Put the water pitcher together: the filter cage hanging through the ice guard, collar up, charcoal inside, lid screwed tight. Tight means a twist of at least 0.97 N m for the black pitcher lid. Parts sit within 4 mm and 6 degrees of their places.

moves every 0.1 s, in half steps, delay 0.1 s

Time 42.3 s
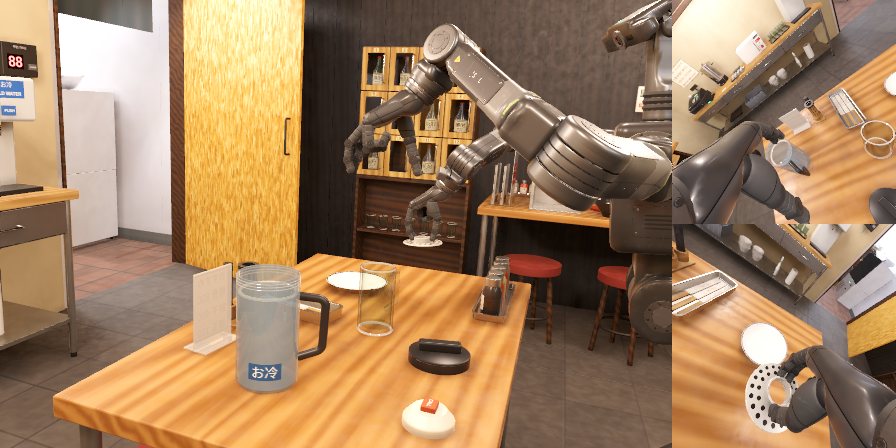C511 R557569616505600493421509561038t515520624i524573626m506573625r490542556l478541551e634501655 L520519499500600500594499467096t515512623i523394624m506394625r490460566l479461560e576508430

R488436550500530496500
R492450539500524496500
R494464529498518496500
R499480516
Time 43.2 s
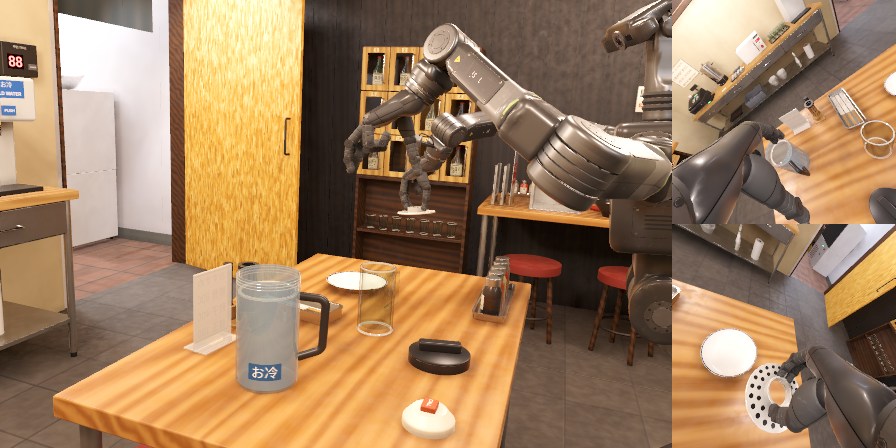C511 R554556627507599490438512577038t515520624i524573626m506573625r490542556l478541551e634496654 L520519499500600500594499467096t515512623i523394624m506394625r490460566l479461560e576508430

B505505511
B510510522
B515515534
B520519545
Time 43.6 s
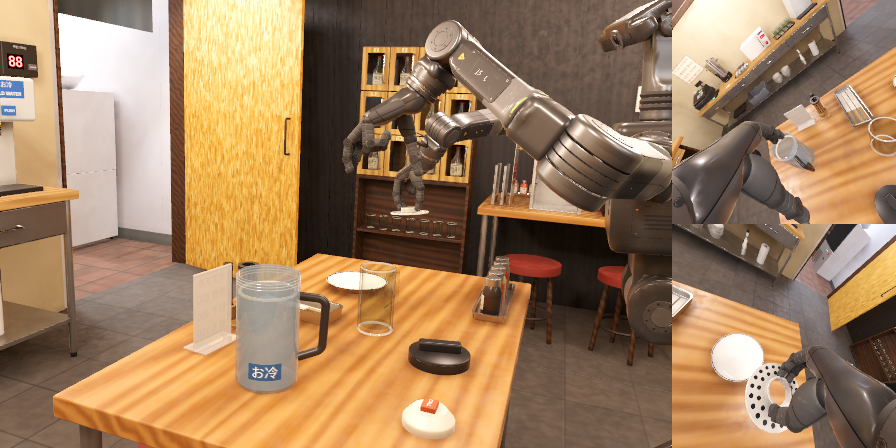C511 R544556618508599490433512573038t515520624i524573626m506573625r490542556l478541551e621496650 L518519488500600499596500473096t515512623i523394624m506394625r490460566l479461560e578508423

B524524555
B527528563
B529531568
B531533574
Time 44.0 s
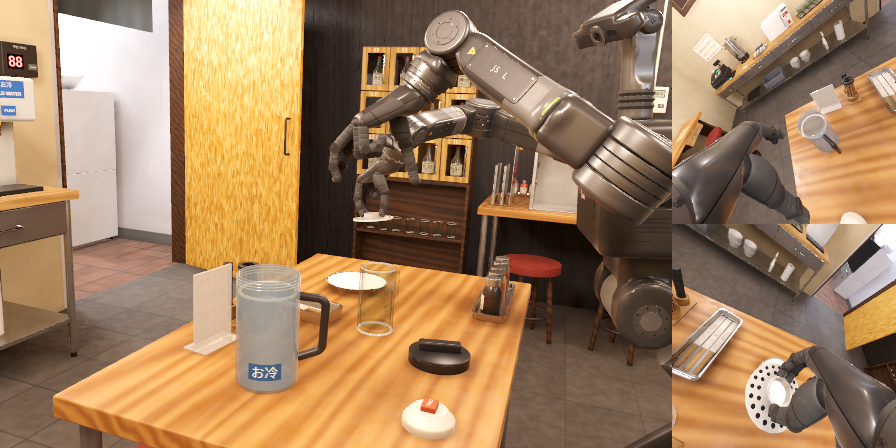C511 R515556588510599492421513559038t515520624i524573626m506573625r490542556l478541551e585496634 L514519456501600499600499492096t515512623i523394624m506394625r490460566l479461560e585508403

B532534576
B532535577
B532535576
B531533574
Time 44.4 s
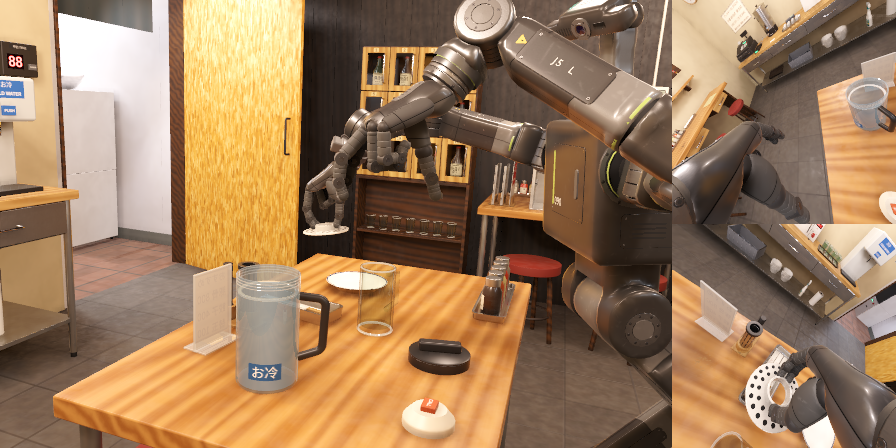C511 R488556543511599495409512539038t515520624i524573626m506573625r490542556l478541551e546496604 L518519414501600500599499515096t515512623i523394624m506394625r490460566l479461560e599508379

B528530567
B527528563
B523523553
B519519545
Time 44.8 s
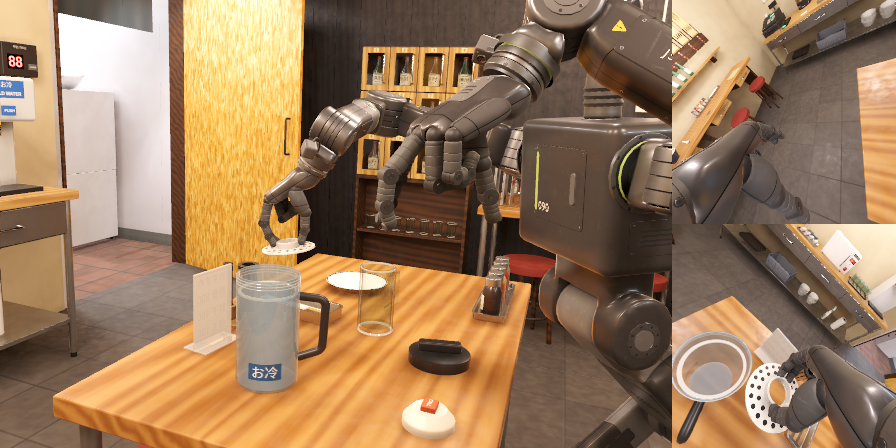C511 R475556503512599497403512522038t515520624i524573626m506573625r490542556l478541551e520496574 L528519381501600500594499533096t515512623i523394624m506394625r490460566l479461560e615508363

B514515533
B510510522
B505504510
hold
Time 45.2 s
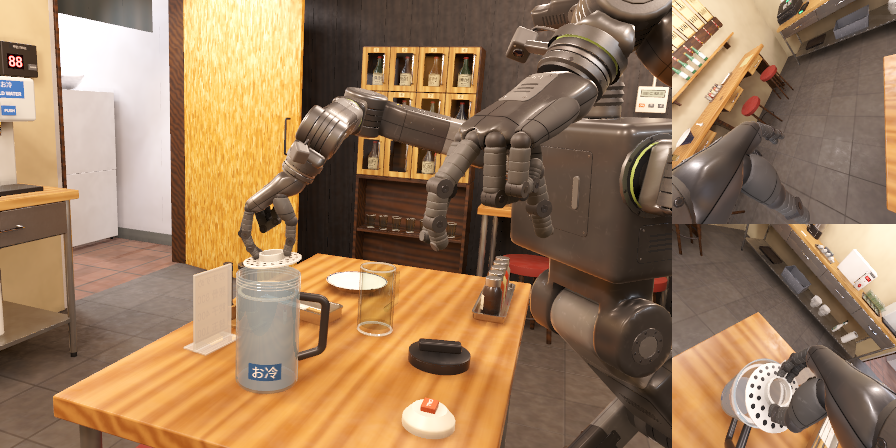C511 R472556487512599498402512514038t515520624i524573626m506573625r490542556l478541551e512496562 L534519369500600500592499540096t515512623i523394624m506394625r490460566l479461560e621508358

hold
hold
hold
hold
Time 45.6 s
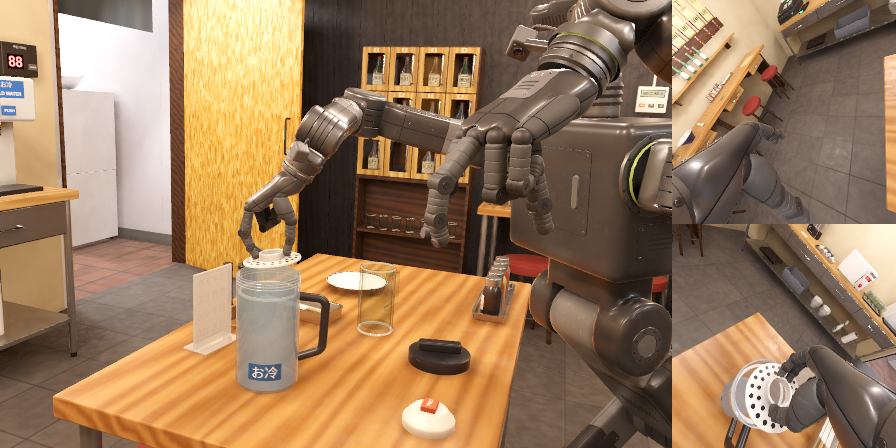C511 R472556488512599498402512515038t515520624i524573626m506573625r490542556l478541551e512496562 L533519371501600500592500540096t515512623i523394624m506394625r490460566l479461560e621508358

hold
hold
hold
R500508496
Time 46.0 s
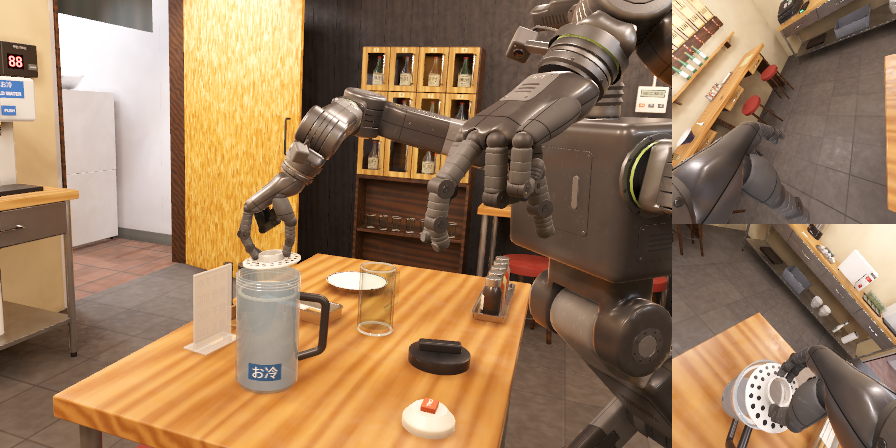C511 R472556488512599498402512515038t515520624i524573626m506573625r490542556l478541551e512496562 L533519370501600500592499540096t515512623i523394624m506394625r490460566l479461560e621508358

R498518490499498503500
R498522492
R499516498 L501498502
R499514503
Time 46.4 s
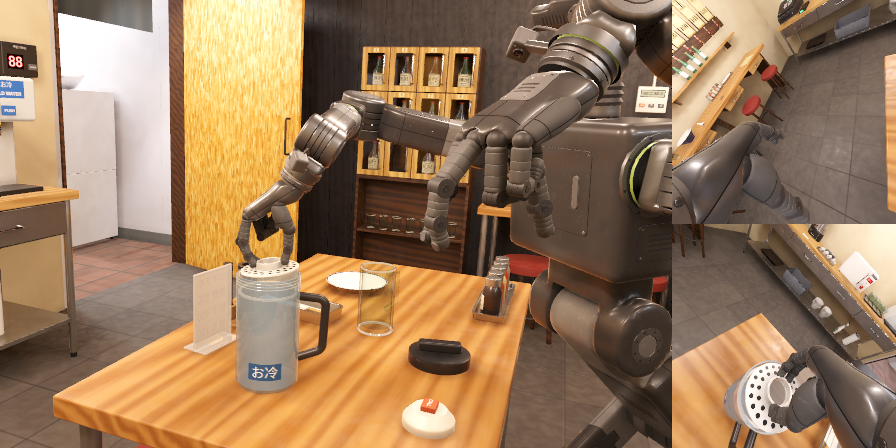C511 R471560486511599498402511514038t515520624i524573626m506573625r490542556l478541551e511498560 L533519370501600500592499540096t515512623i523394624m506394625r490460566l479461560e621508358

R499516503500500504500
R501516502501500506500
R504516500500500509500
R505516502501500511500
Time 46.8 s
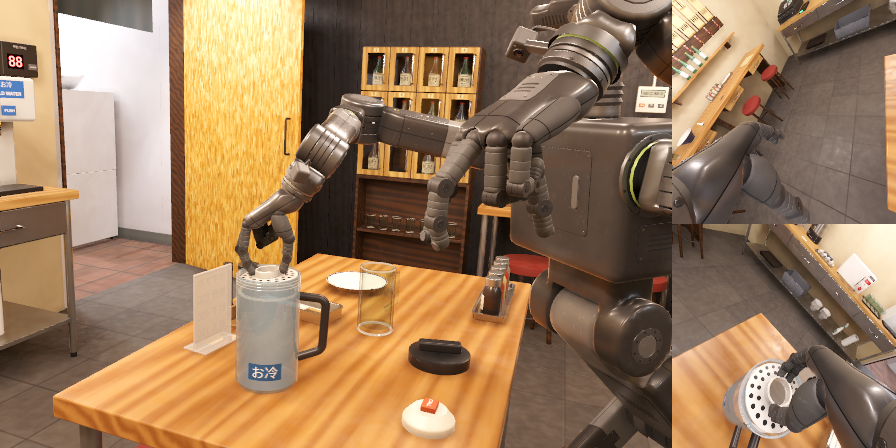C511 R471564486507600498401507514038t515520624i524573626m506573625r490542556l478541551e510499560 L533519370501600500592499540096t515512623i523394624m506394625r490460566l479461560e621508358

R506516504501500511500
R503514503502500508500
R503514503501500506500t501515497i499491498m500492498
R503510501501500506500t500505499i500497499m500497499
